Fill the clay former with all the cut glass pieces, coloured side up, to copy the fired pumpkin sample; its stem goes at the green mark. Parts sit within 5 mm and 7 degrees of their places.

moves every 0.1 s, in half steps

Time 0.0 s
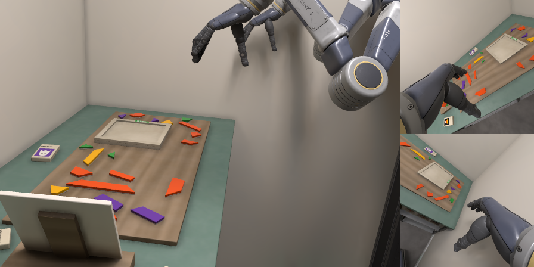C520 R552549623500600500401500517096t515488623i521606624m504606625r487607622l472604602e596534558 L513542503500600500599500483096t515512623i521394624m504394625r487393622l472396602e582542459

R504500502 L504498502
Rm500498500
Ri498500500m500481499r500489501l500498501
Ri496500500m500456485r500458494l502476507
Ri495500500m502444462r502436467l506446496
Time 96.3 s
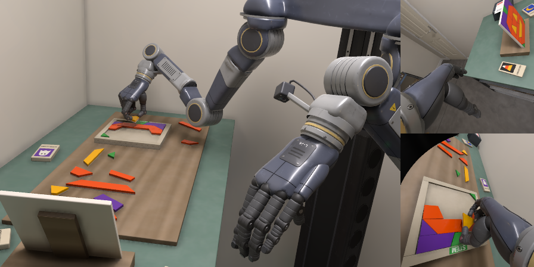C520 R448613587500600501447501415018t517524607i517568608m506545563r489542556l478542551e508594563 L527578376500600500580500560096t515512623i521394624m504394625r487393622l472396602e607578395

R465506469498434500500e485466555
R468508473500442500500e480466542
R476514478500454502500e478472524
R485512485500470502500
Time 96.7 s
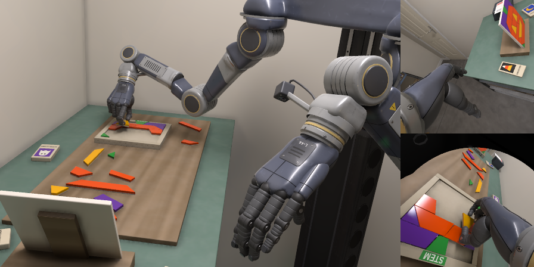C520 R441616581500600500485500401018t517524607i517568608m506545563r489542556l478542551e504587572 L527577376500600500580500560096t515512623i521394624m504394625r487393622l472396602e607578395

hold
R502498498500498500500
R504498500
hold
hold
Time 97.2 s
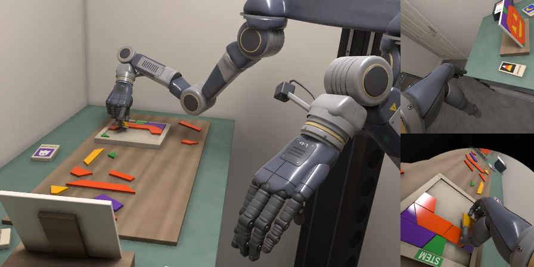C520 R441616581500600500488500401018t517524607i517568608m506545563r489542556l478542551e502586572 L527577376500600500580500560096t515512623i521394624m504394625r487393622l472396602e607578395

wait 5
R502498498
hold
hold
R502498500
hold
R502500500498500498500
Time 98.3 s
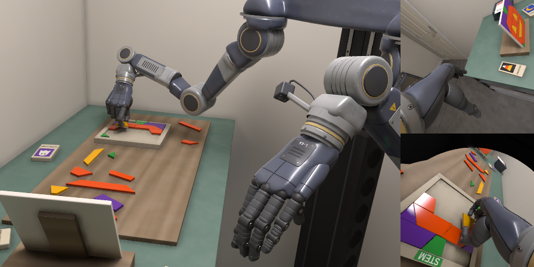C520 R441616580500600500488500401018t517524607i517568608m506545563r489542556l478542551e502586572 L527577376500600500580500560096t515512623i521394624m504394625r487393622l472396602e607578395

R504504500496500496500
R504504500498500496500
R502502502
R502506500
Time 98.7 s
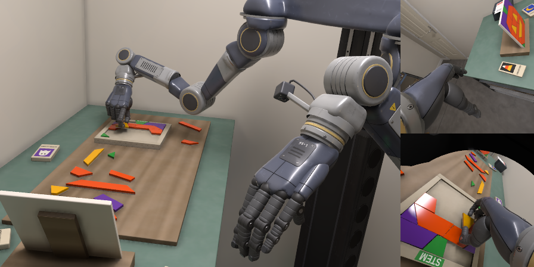C520 R441617581503600499488499401018t517524607i517568608m506545563r489542556l478542551e502586572 L527577376500600500580500560096t515512623i521394624m504394625r487393622l472396602e607578395

R502510500
R502508500
R502502502
R502500502
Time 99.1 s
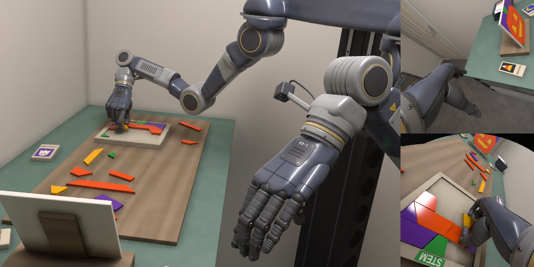C520 R441619581503600499488500401018t517524607i517568608m506545563r489542556l478542551e502586572 L527577376500600500580500560096t515512623i521394624m504394625r487393622l472396602e607578395

hold
hold
Rt500505498i501495498
R502494500t500502499i500498499
R502486500t500499500i500501500e501496508
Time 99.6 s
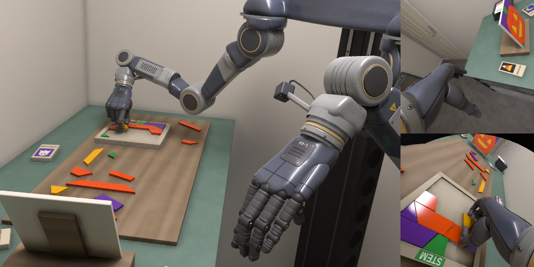C520 R441619581503600499488500401018t517524607i517569608m506545563r489542556l478542551e502586572 L527577376500600500580500560096t515512623i521394624m504394625r487393622l472396602e607578395

R501478494t500497500i500502500e501496508
R497478470500504500500t500496501i500504500
R489482441500510500500t500497500m500499503r500499502l500499502
R484488416500514502500m500498507r500499504l500499503
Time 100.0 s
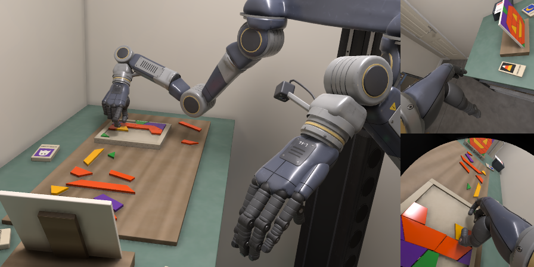C520 R439615572503600499483500401023t517520607i517572608m506544564r490542557l478541551e502587570 L527577376500600500580500560096t515512623i521394624m504394625r487393622l472396602e607578395

R481490404500516502500m500498508r501497505l501498506
R481494400500516502500m500499507r500499506l501499503
R481496402500516502500m500500505r500500504
R481498402500516500500r500501503l500500502
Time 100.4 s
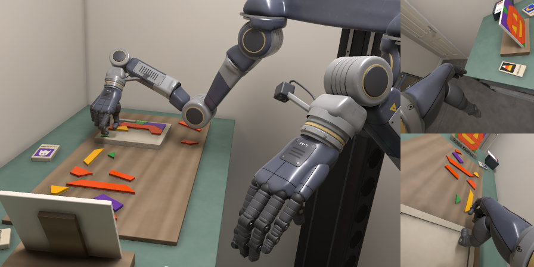C520 R434614550502600500471500404023t517520607i517573608m506543573r490540563l478540555e504593560 L527578376500600500580500560096t515512623i521394624m504394625r487393622l472396602e607578395

R481498402500516500500m500501502r500500502
R479500402500516502500r500500502
R479502402500516502500r500500502l500500502
R481504402500516502500
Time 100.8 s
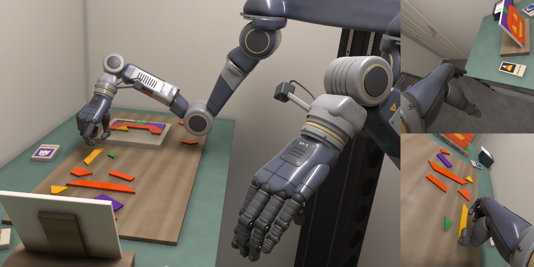C520 R430614528502600500460501408023t517520607i517573608m506544574r490540566l478540558e504596552 L527578376500600500580500560096t515512623i521394624m504394625r487393622l472396602e607578395

R481504402500516502500t500501500
R481508402500516502500
R480512406500516502500l501499501
R485516424500512502500
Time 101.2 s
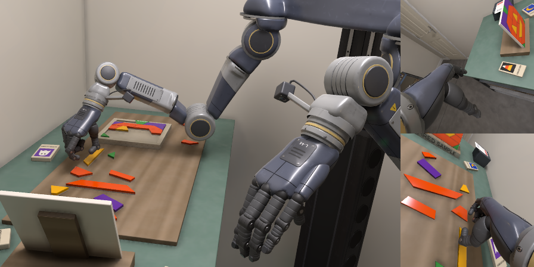C520 R425616507501600500449501414022t517521607i517573608m506544574r490540566l478539559e504596545 L527578376500600500580500560096t515512623i521394624m504394625r487393622l472396602e607578395

R491518449500508502500
R496512476
R501504494500502502500
hold
